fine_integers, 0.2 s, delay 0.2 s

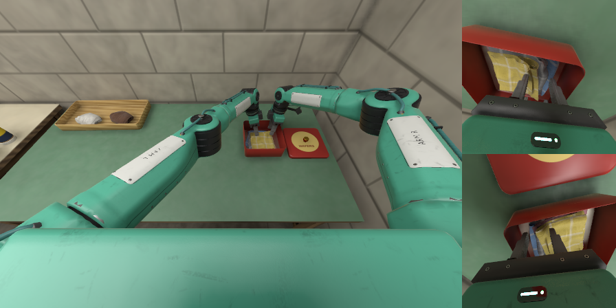R 731 -221 51, -8 11 -99, -100 0 8, 44. L 726 -140 49, -9 -27 -96, 100 0 -9, 44. Base. Head 0 54. Camera 130 -3 666, 58 0 -82, 0 -100 0
73099,-22109,5070,-21967,22066,2140,4427,72642,-13979,4927,21009,21199,-3876,4381,0,0,0,22,9485

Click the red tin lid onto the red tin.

73682,-22003,6955,-21891,21919,1740,4427,73390,-13874,6754,20945,21033,-3568,4381,-2,11,0,30,9484
